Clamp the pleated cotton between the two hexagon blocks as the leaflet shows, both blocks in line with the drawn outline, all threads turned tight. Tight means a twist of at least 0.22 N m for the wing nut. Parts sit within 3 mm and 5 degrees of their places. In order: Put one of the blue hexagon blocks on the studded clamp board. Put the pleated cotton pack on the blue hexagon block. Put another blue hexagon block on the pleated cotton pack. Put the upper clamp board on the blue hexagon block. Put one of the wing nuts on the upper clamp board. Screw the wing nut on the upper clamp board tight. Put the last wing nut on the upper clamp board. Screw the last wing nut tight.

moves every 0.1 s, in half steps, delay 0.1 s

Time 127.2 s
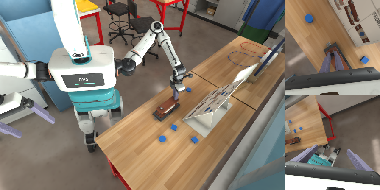C548 R405641326525597507409526467128e332596367 L574714434512599503525500403016e531615490

hold
hold
hold
L498498500
L498498500498500512500
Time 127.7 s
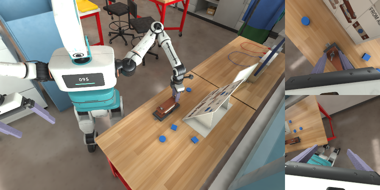C548 R406641326525597507409526467128e332596367 L575715434511599503522500403050e531615490

L500500500495500523500
L502500500494496517500
L500500500497494506460
L498498500500494502460
L500500500500496500460
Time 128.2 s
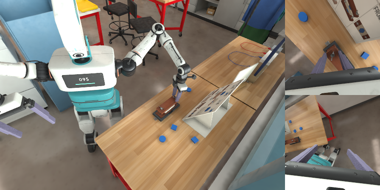C548 R406641326525597507409526467128e332596367 L574715434500600500525500403050e533617489

hold
hold
L500500500500500500469
hold
hold
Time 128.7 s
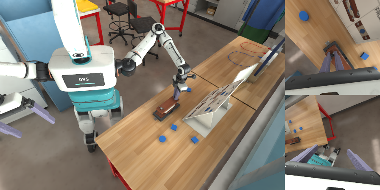C548 R406641326525597507409526467128e332596367 L574715434500600500526500404016e533617489

hold
L500500500500524500500
L500500500500552500500
L500500500500576500500
L500500500500592500500e499518508
L500500500500600500500
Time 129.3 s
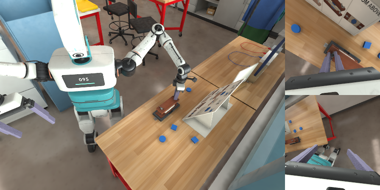C548 R406641326525597507409526467128e332596367 L574715434500600500474500403016e533619490

L500500500500600500500
L500500500500600500500e501516506
L500500502500602500500
L500500502500602500500
L500500500500602500500e499514506
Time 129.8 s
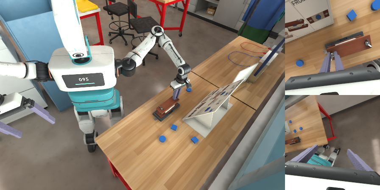C548 R406641326525597507409526467128e332596367 L574715434500600500406500465016e533623492

L500500500500602500500
L500500500500602500500
L500500500500602500500e497510506
L500500500500600500500
L500500500500600500500
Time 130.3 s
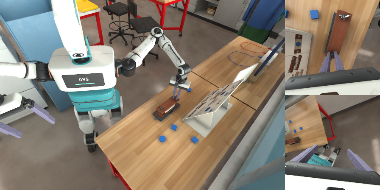C548 R405641326525597507409526467128e332596367 L574715434500600500417500556016e533626493

L502500500500602500500e499514506
L502500500500602500500
L502500500500602500500
L502500500498602500500
L502500500498602500500e497510504
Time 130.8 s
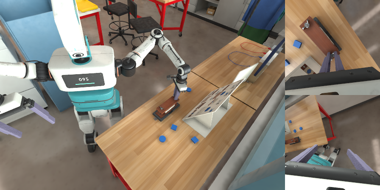C548 R406641326525597507409526467128e332596367 L574715434500600501499499600016e533628494

L502500500500600500500
L502500500500598500500e497510506
L502500500498582500500
L500500500498562498534
L500500498500534498500
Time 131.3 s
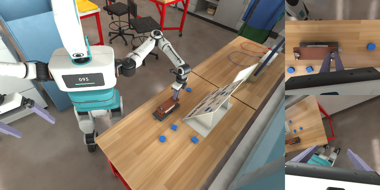C548 R406641326525597507409526467128e332596367 L574715435500600500571500570016e533630494

L502500498500512500500
hold
hold
hold
L498500500500496500500
L498500500500476500500
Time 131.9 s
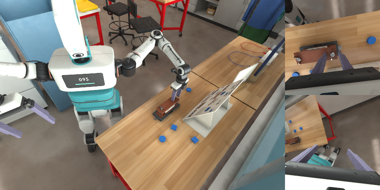C548 R406641326525597507409526467128e332596367 L574715434500600500575500567050e533630494

L500500500500450500500e498502502
L500498500500424500500
L500500500500406500500
L500500500500398500500e500490498
L500500500500396500500
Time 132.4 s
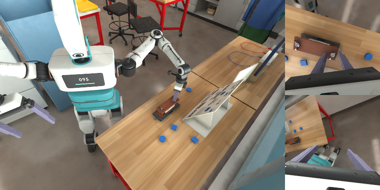C548 R406641326525597507409526467128e332596367 L574715434500600500521500598050e533629494

L500498500500396500500e500492498
L500500500500396500500
L500500500500396500500e500492498
L500500500500396500500
L500500500500396500500e501490496
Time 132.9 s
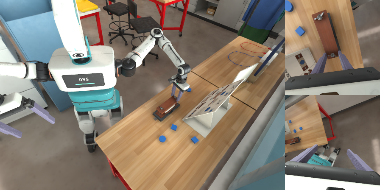C548 R406641326525597507409526467128e332596367 L574715434500600500430500572050e533626493

L500500500502396500500
L500500500500396500500e501492496
L500500500500396500500
L500500500500394500500
L500500500500396500500e501490496
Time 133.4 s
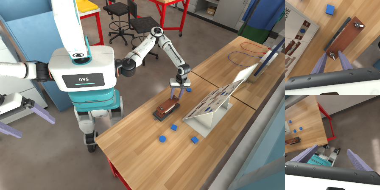C548 R406641326525597507409526467128e332596367 L574715434500600500402500482050e533623492

L500500500500396500500
L500500500500396500500
L500498500500396500500e501488494
L500498498500396500500
L500500500500396500500
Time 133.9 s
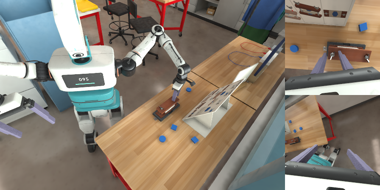C548 R406641326525597507409526467128e332596367 L574715434500600500461500408050e533619491

L500500500500396500500
L500500500500396500500e499486494
L500500500500396500500
L500500500500396500500
L500500500500396500500e499482492
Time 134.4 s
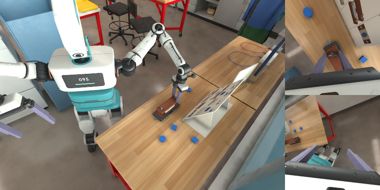C548 R406641326525597507409526467128e332596367 L574715434500600500555500416050e534614488

L500500500500396498500
L500500500500396498500
L500500500500396500500e501482490
L500500500500398500500
L500500500500416500500
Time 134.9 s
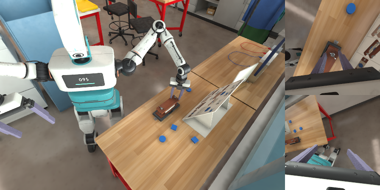C548 R406641326525597507409526467128e332596367 L574715434500600501600500508050e534609485

L500500500500438500460
L502500500498464498460
L500500500500488500460
L498500500500498500460
L500500500500500500476
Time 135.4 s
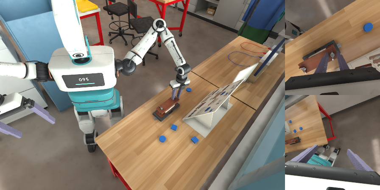C548 R406641326525597507409526467128e332596367 L574715434500600500593500538017e534607483

hold
hold
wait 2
L500500500500526500500
L500500500500552500500
L500500500500576500500
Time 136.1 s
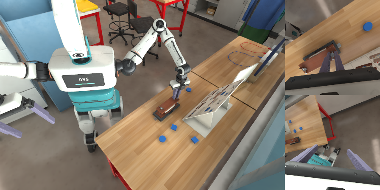C548 R406641326525597507409526467128e332596367 L574715434500600500597500525017e534608484

L500500500500594500500e498526518
L500500500500602500500
L500500500500604500500
L500500500500604500500
L500500500500604500500e500524512
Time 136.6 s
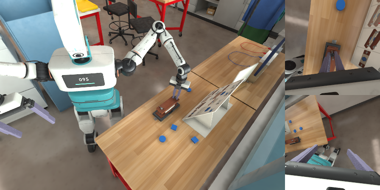C548 R406641326525597507409526467128e332596367 L574715434500600500580500440017e533614488

L500500500500604500500
L500500500500604500500
L500500500500604500500
L500500500500604502500e501520508
L500500500500602500500
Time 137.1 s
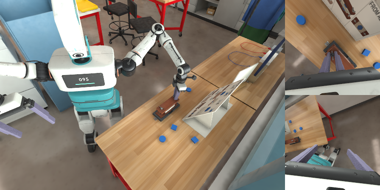C548 R406641326525597507409526467128e332596367 L574715435500600500495500400017e533619490

L500500500500602500500
L500502498500604500500
L500502498500604500500e501518506
L500502498500604500500
L500502498500604500500
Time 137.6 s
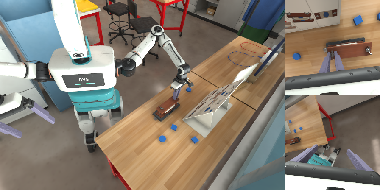C548 R406641326525597507409526467128e332596367 L574715435500600500410500456017e533623492

L500502498500604500500
L500502498500604500500e501518506
L500502498500604500500
L500502498500604500500
L500502498500604500500
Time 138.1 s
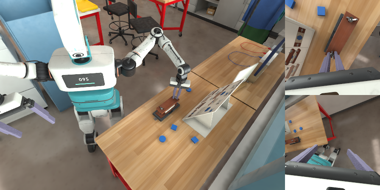C548 R406641326525597507409526467128e332596367 L574715435500600500409500541017e533626493

L500502498500604500500e499512504
L500502498500604500500
L500502498500604500500
L500502498500604500500e501514504
L500502500500604500500
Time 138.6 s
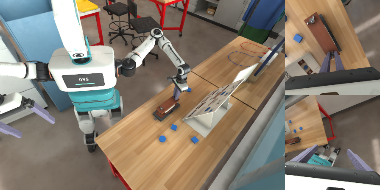C548 R406641326525597507409526467128e332596367 L574715435500600500483500599017e533629494

L500502500500604500500
L500502500500600500500e500512502
L500502500500584500500
L500502500500564500533
L500502500500536500500
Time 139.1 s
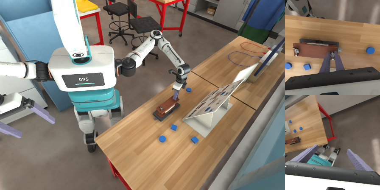C548 R406641326525597507409526467128e332596367 L574715434500600500565500576017e533631495

hold
hold
hold
hold
L500498500500496500500
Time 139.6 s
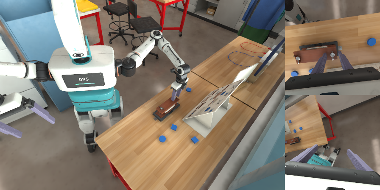C548 R406641326525597507409526467128e332596367 L574715434500600500572500569050e533631495

L500498500500476500500
L500500500500450500500
L500500500500424500500e500494498
L500500500500406500500
L500498500500398500500e502498498
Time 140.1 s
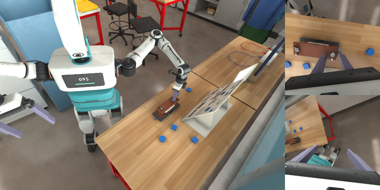C548 R406641326525597507409526467128e332596367 L574715434500600500536500593050e533629494

L500498500500396500500
L500500500500396500500
L500502500500396500500
L500500500500396500500e500492498
L500500500500396500500
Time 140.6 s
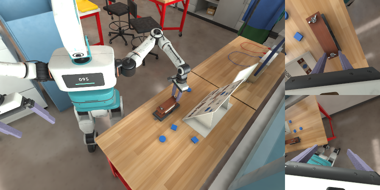C548 R406641326525597507409526467128e332596367 L574715434500600500443500582050e533627494

L500500500500396500500
L500500500500396500500e501492496
L500498500500396500500
L500498500500396500500
L500500500500396500500e501490496
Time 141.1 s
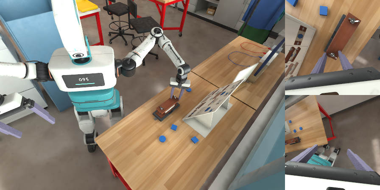C548 R406641326525597507409526467128e332596367 L574715434500600500400500498050e533624492

L500500500500396500500
L500500500500396500500
L500500500500396500500
L500500500500396500500e501490496
L500500500500394500500
